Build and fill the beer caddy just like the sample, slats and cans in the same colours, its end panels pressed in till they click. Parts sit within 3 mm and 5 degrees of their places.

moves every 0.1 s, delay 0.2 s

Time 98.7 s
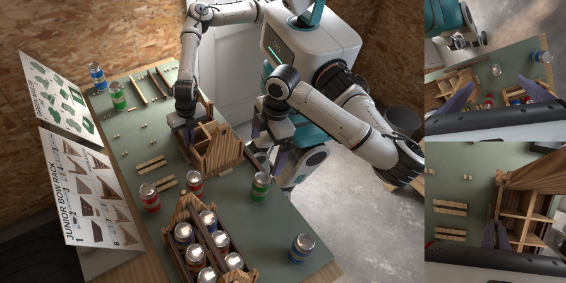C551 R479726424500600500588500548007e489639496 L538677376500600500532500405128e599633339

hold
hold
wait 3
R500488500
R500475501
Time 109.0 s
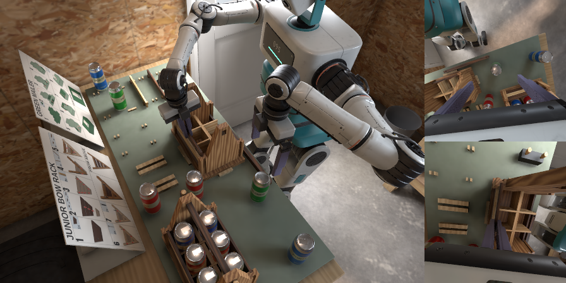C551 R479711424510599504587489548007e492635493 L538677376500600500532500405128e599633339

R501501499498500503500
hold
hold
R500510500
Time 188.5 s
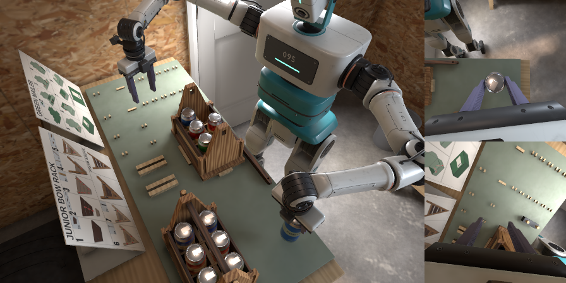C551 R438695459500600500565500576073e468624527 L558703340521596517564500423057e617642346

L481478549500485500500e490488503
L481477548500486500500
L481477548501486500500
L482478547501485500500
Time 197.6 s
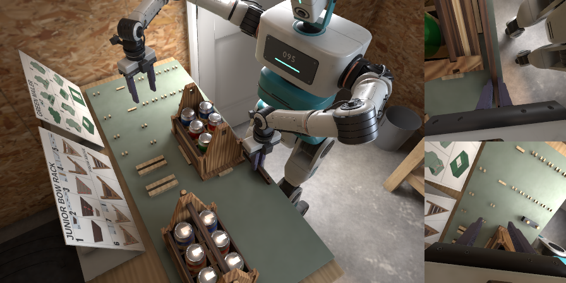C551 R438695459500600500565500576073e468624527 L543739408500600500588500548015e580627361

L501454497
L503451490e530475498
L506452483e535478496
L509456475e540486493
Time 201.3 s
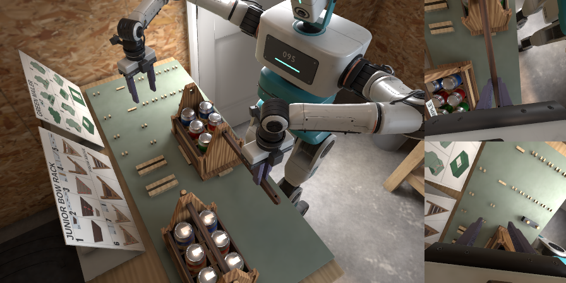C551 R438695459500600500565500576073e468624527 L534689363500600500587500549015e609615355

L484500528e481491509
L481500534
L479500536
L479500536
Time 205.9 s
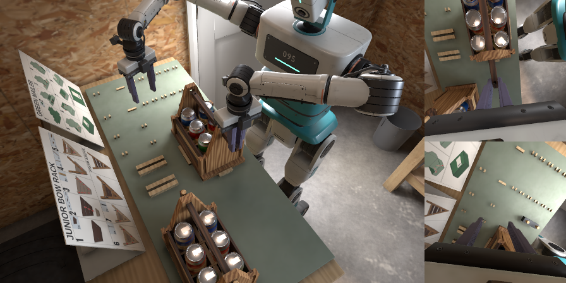C551 R438695459500600500565500576073e468624527 L518690393501600499587500549016e586609366

hold
L500500500
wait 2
L499500502
L498500503
L498500504
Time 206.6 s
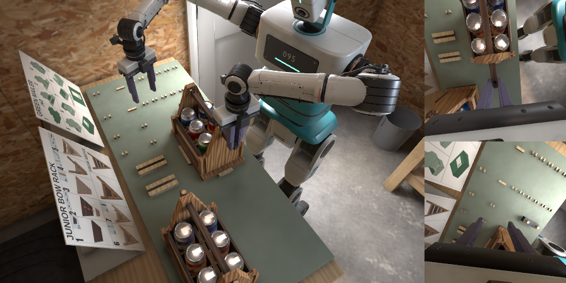C551 R438695459500600500565500576073e468624527 L517690394500600500587500549016e586609367

L498500503
hold
hold
L499500502
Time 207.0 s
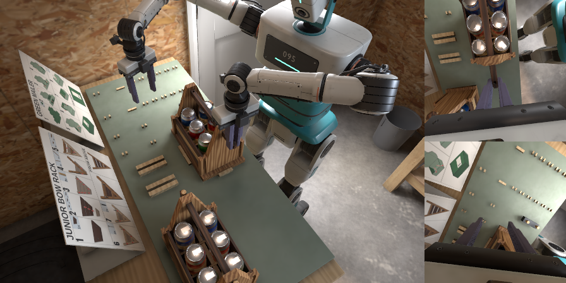C551 R438695459500600500565500576073e468624527 L517690395501600499587500549016e585609367

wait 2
L500501501500499501500
L501501501501498501500
L500500500500500500500
L498499499499502499500
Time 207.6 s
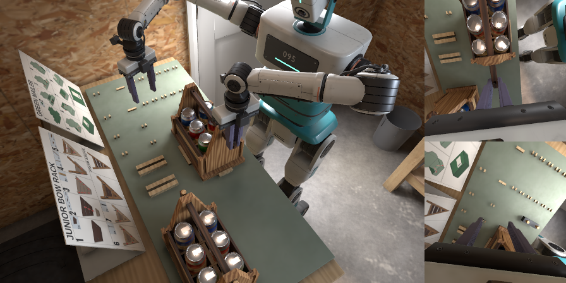C551 R438695459500600500565500576073e468624527 L517690395500600499587500549016e585609367

L499499500499500499500
L502500501499498499500
L501501500500500501500
L499502499501502501500
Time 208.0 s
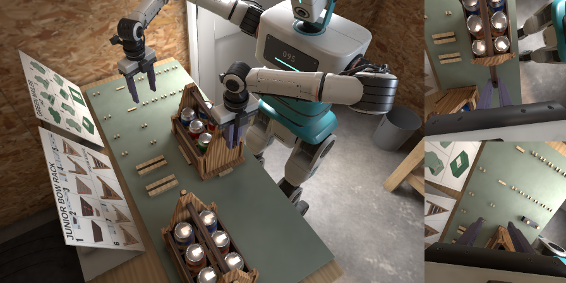C551 R438695459500600500565500576073e468624527 L516689395501600499587500549016e584609368

L499501500501500500500
L501500501500498500500
L500500502
L499500501500500500500
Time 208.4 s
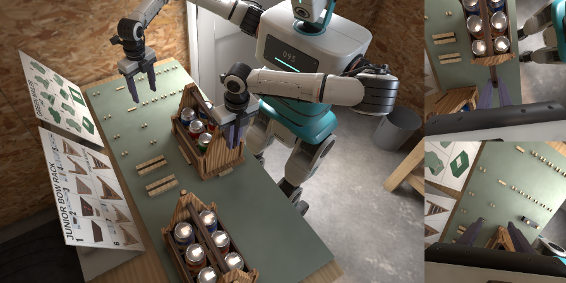C551 R438695459500600500565500576073e468624527 L516690395500600500587500549016e585610367

hold
hold
L499500500
hold
L499500501
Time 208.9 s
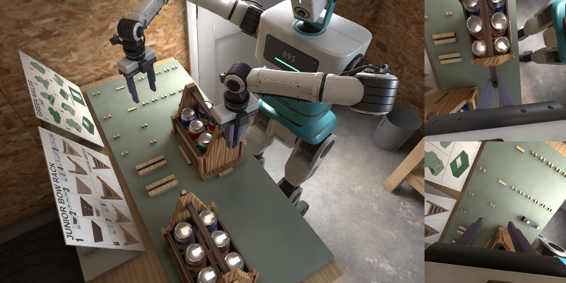C551 R438695459500600500565500576073e468624527 L516690396500600500587500549016e585610367

L497500506500500500500
L494500511
L491500515
L491500516
L493500513500500500500
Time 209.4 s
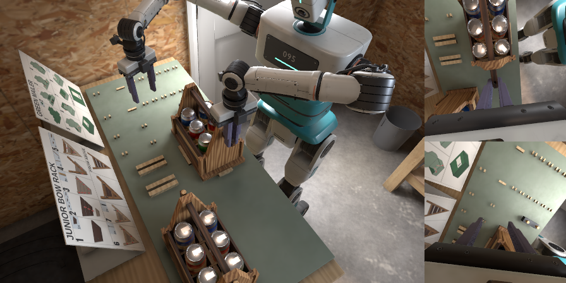C551 R438695459500600500565500576073e468624527 L515690398500600500587500549016e583610369

L495500508
hold
L500500501
hold
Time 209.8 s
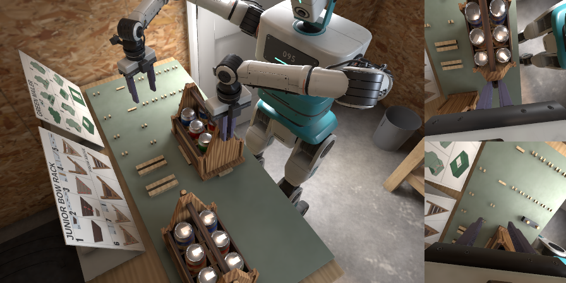C551 R438695459500600500565500576073e468624527 L512690404500600499587500549016e578610372

hold
L500500500500500500517
hold
hold
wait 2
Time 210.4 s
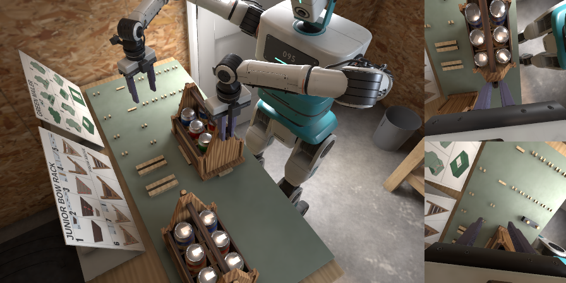C551 R438695459500600500565500576073e468624527 L512690404500600499587500549031e578609372

hold
R507504506500500500460 L500488500e503493504
R515510514500501500460 L500474500e506488506
R522515522500502500460e503516528 L501460499e508486506
R526518527500502500500e504523534 L504453495e510485505
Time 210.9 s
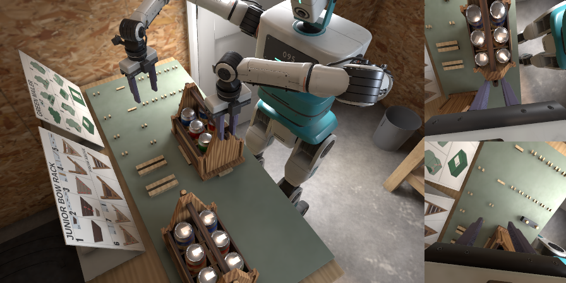C551 R440696461500600500566500576073e468624529 L511686404500600499587500549033e579608373

R529520529500502499469 L513460483e519488497
R531521530500503499500 L522474471e527494487
R532522529500503499500 L528494463e532502479
R531522529500503499500 L529511459e534508475
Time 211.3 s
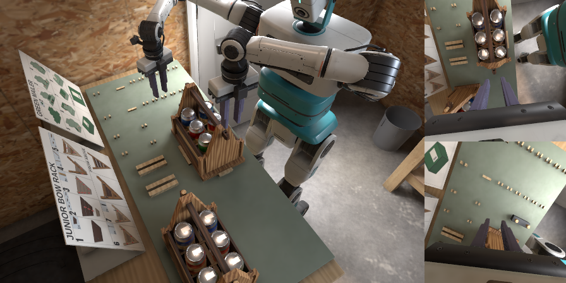C551 R452704473499600499568501573033e471633543 L515668399500600499587500549033e584602374

R528524528 L530520459e534512475
R524525524501502500500 L530521459e534514478
R515523515 L530521460e534515481
R506519506 L530521460e533516483
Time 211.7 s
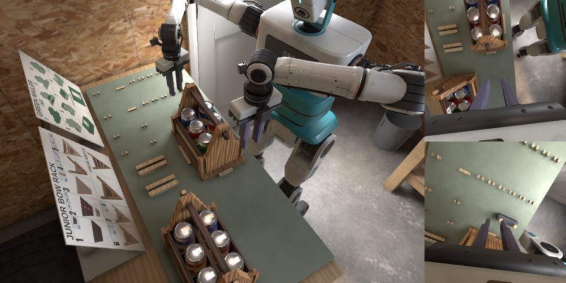C551 R465715485499600499571501570030e478643558 L528673381500600500587500549033e599605363

R501511501 L529520460e532517485
L527519463e530516488
L522515472e523513492
L515510480e515509496
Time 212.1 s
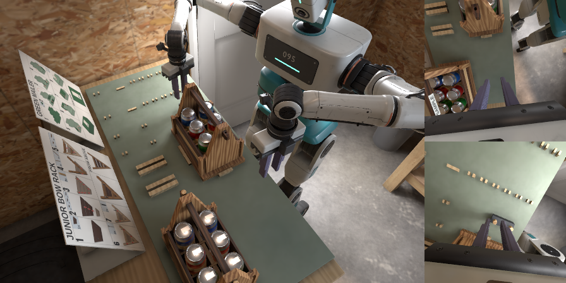C551 R468721488499600500572501570030e480647562 L542682363500600500587500549033e615613355

L507505489e507504499
L502501497500500500500
hold
hold
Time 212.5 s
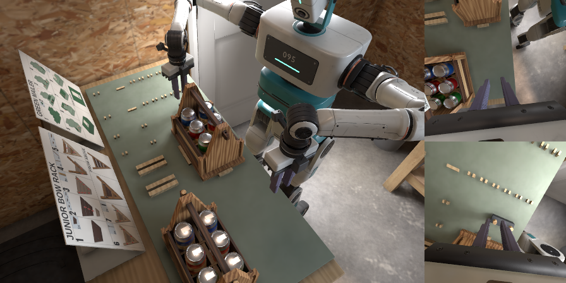C551 R468721488500600500572500570030e480647562 L547686355500600500587500549033e622617353

R500509500
R501519499
R501521499
R500518500
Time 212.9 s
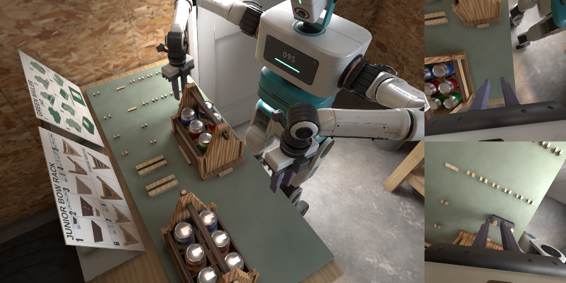C551 R468724488500600500572500570030e480647561 L547686355500600500587500549033e622617353

R500510500
hold
R500500500
R500500500500500500477
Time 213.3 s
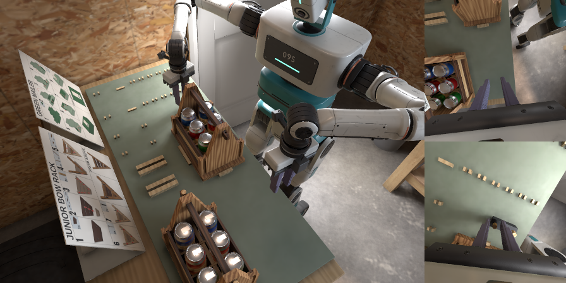C551 R468730487500600500572500570030e479647560 L547686355500600500587500549033e622617353

hold
hold
hold
hold
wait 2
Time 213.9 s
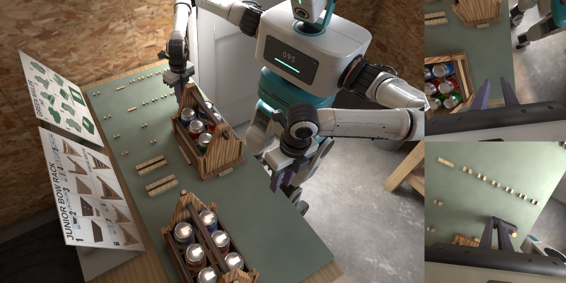C551 R468730487500600500572500570013e479647560 L547686355500600500587500549033e622617353

hold
R500491500
R500481500
R500474500500501500500
R500469500500502500500
R500460500500503499500
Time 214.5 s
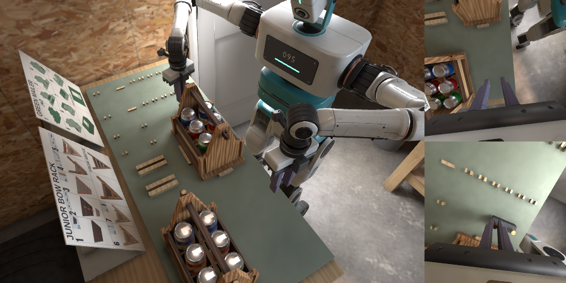C551 R468726487499600500572501570013e479647561 L547686355500600500587500549033e622617353

R500451500501504499500
R501447499501505500500
R502447497500505500500
R504448491500506500500
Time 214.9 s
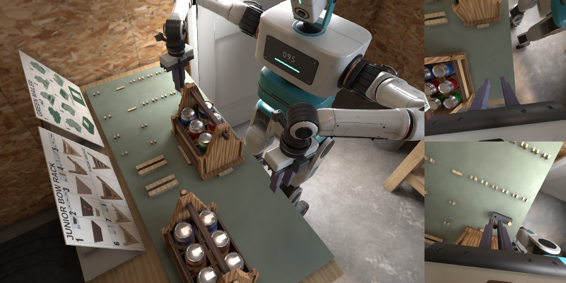C551 R468708487500600500575500566013e480646562 L547686355500600500587500549033e622617353

R507451484501506500500
R511456475501507499500e490464473
R515462467500507499500
R517469462500507500500
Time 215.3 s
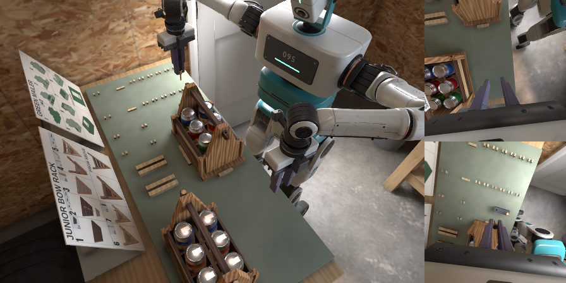C551 R470685484499600500580501560013e477637556 L547686355500600500587500549033e622617353

R517478462500506500500
R512495473499504500500
R506509486499503500500
R502509496
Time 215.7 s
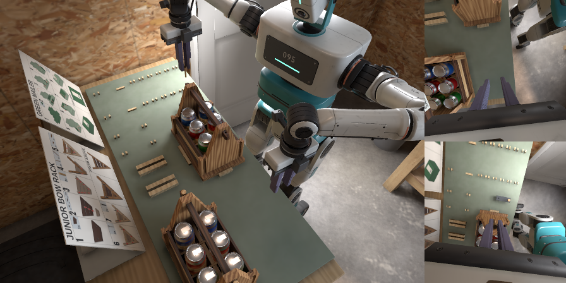C551 R477671468499600501586500551013e474621540 L547686355500600500587500549033e622617353

hold
R500501500
hold
hold
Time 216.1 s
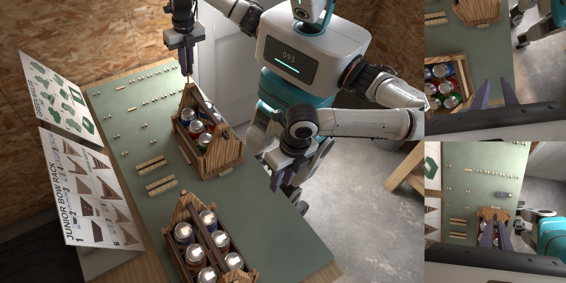C551 R478674464499600500587500549013e473620538 L547686355500600500587500549033e622617353

hold
R500504500
R499507500
R499506501
R499504501
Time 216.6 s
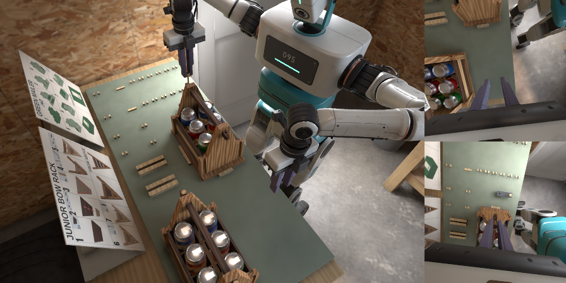C551 R478675464499600500587500549013e473621538 L547686355500600500587500549033e622617353

R499503500
R499502500
R501502500
R503502499
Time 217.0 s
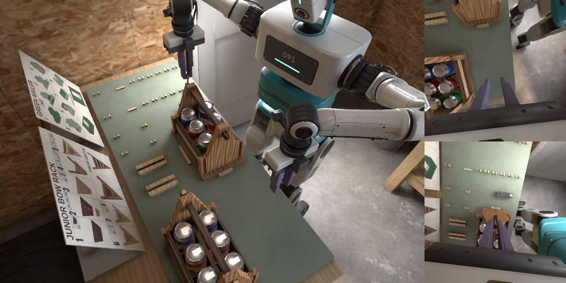C551 R478677464499600500587500549013e472622538 L547686355500600500587500549033e622617353

R501501500
R499500501
R499500500
R499501498
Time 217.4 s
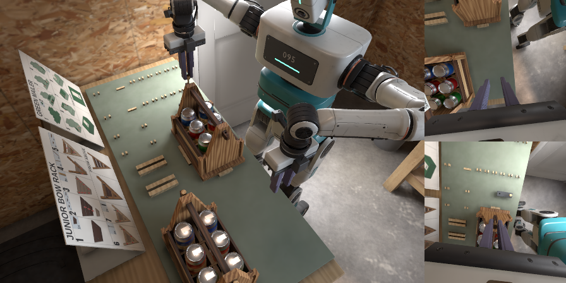C551 R478677464499600500587501549013e472622538 L547686355500600500587500549033e622617353

R499501499
R500501501
hold
hold
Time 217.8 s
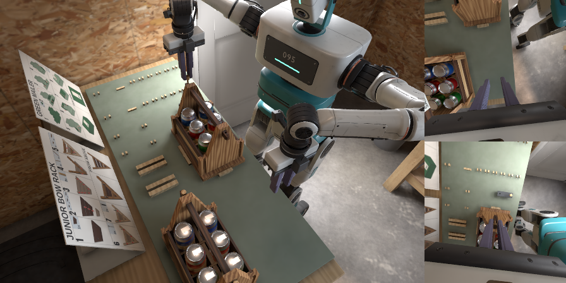C551 R478678464499600500587500549013e472622538 L547686355500600500587500549033e622617353

hold
R500504500
R500509500
R500512500e500501501
R500513499
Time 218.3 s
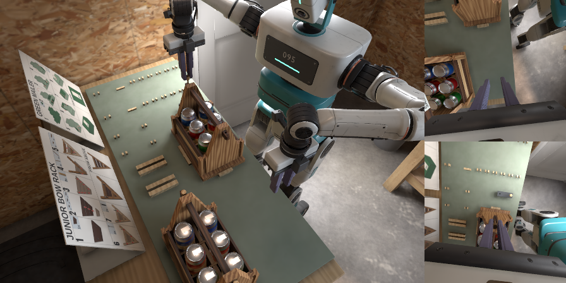C551 R478678464499600500587501549013e472622538 L547686355500600500587500549033e622617353

R500511499
R500508500
hold
R500501500
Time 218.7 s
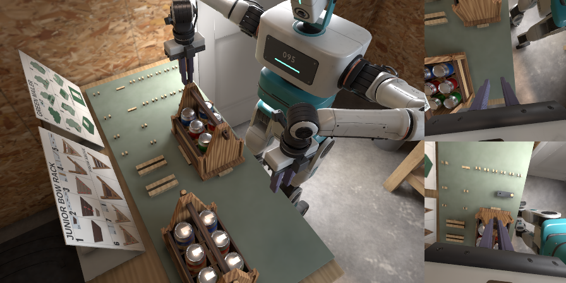C551 R478684464499600500587500549013e472623538 L547686355500600500587500549033e622617353

hold
hold
R500500500500500500512
hold
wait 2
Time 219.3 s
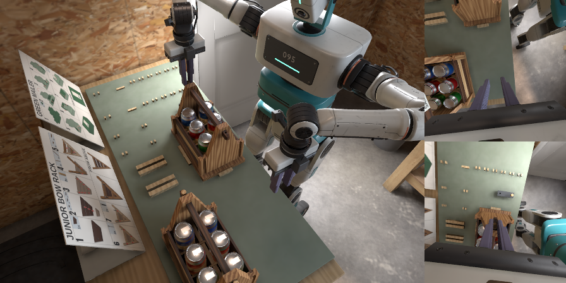C551 R478685464499600500587500549013e472624539 L547686355500600500587500549033e622617353

hold
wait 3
R500488501
R501477505
R504479521
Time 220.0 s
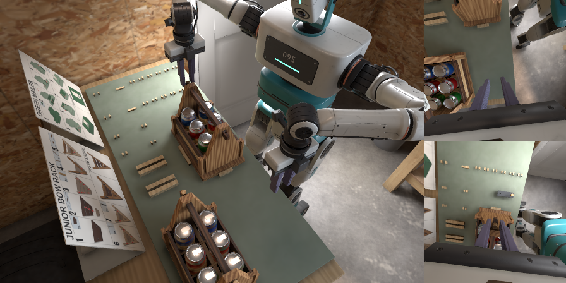C551 R478684464500600500587500549025e472624539 L547686355500600500587500549033e622617353

R506489538
R507506546
R507522546500500499505
R506535539
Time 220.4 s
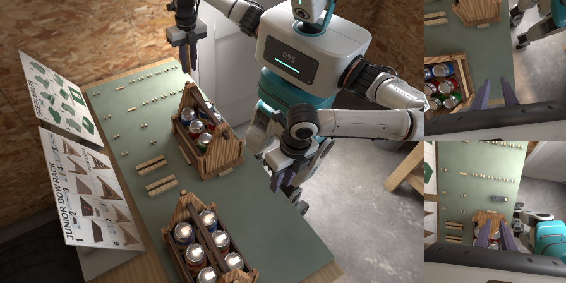C551 R480677476499600499587501549025e474626546 L547686355500600500587500549033e622617353

R505544530
R503550518
R502553508
R501553502
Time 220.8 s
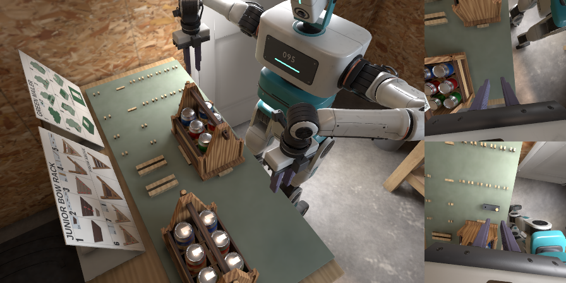C551 R483694491500600499587500549030e481644563 L547686355500600500587500549033e622617353

R500549501
R500539500
R500527500
R500513500
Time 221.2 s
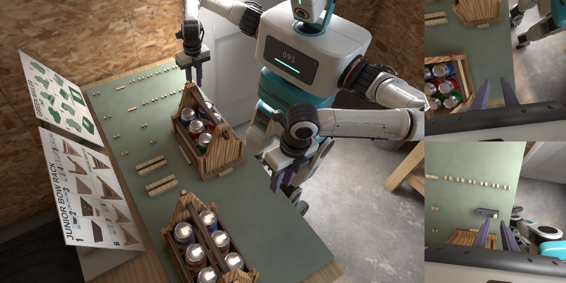C551 R483716492501600500587499549030e485652567 L547686355500600500587500549033e622617353

R500503500
hold
R500500500
R500501500
R500509499
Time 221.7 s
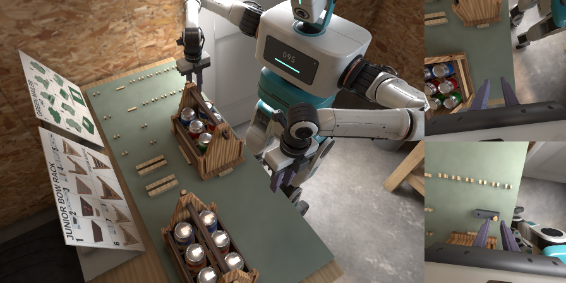C551 R483722492500600500587500549030e486652568 L547686355500600500587500549033e622617353

R500517499
R500519499
R500517500
R500510500
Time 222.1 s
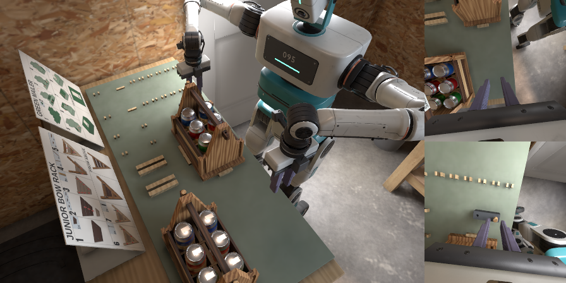C551 R483727492500600500587500549030e485652567 L547686355500600500587500549033e622617353

hold
hold
R500500500500500500477
hold
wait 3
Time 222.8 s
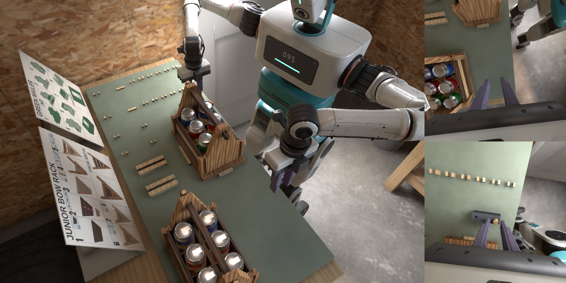C551 R483730492500600500587500549030e484652566 L547686355500600500587500549033e622617353

hold
hold
hold
R500491500
R500482500
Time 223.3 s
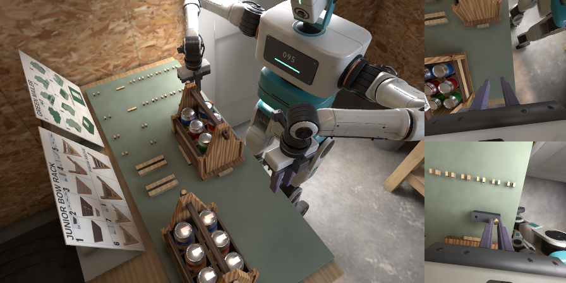C551 R483730492500600500587500549012e484652566 L547686355500600500587500549033e622617353

R500475500
R501470499
R502462496
R505455492
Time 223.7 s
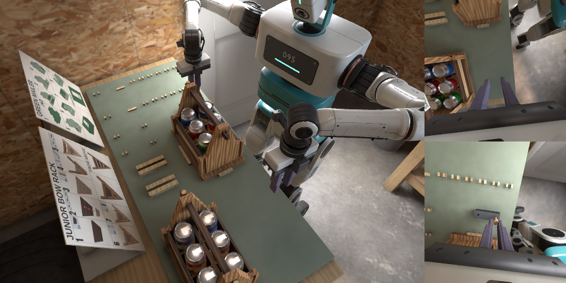C551 R483721492500600499587500549012e485652567 L547686355500600500587500549033e622617353

R510454484
R514457475
R519464467e477461461
R522471463
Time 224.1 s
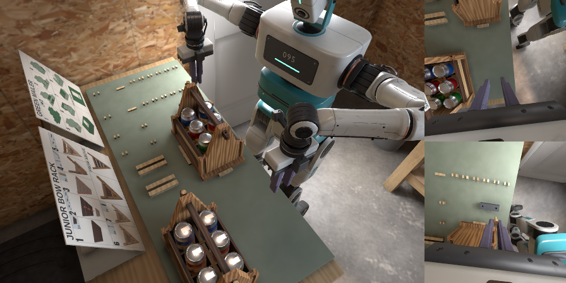C551 R486702487500600499587501549012e481647563 L547686355500600500587500549033e622617353

R521477464e488458458
R520480466e499451464
R520480466e512440466
R522478463e520439463
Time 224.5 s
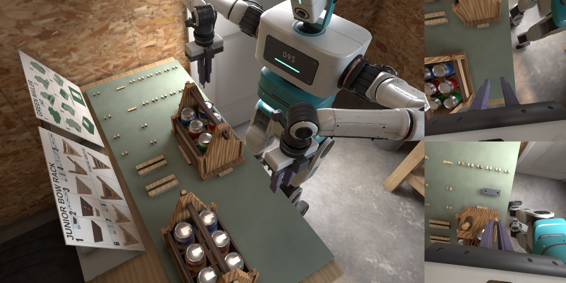C551 R495690471500600501587500549012e472629544 L547686355500600500587500549033e622617353

R523476461e524447460
R523476460e523459459
R523477458e522468459
R522478457e523474459
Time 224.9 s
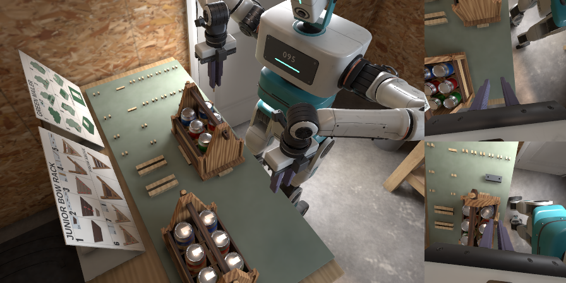C551 R505680455500600501587500548012e480603527 L547686355500600500587500549033e622617353

R518480455e520482459
R513483453
R507489450
R500494448
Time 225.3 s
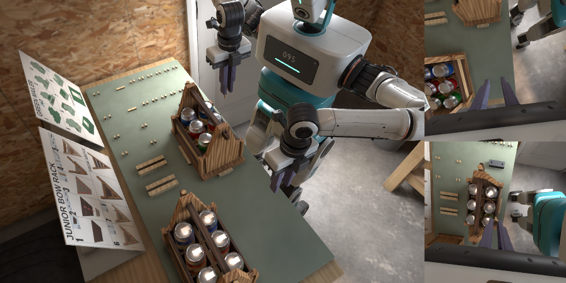C551 R513670435500600500587500549012e490591508 L547686355500600500587500549033e622617353

R496499449
R494504451
R494510461
R495516477
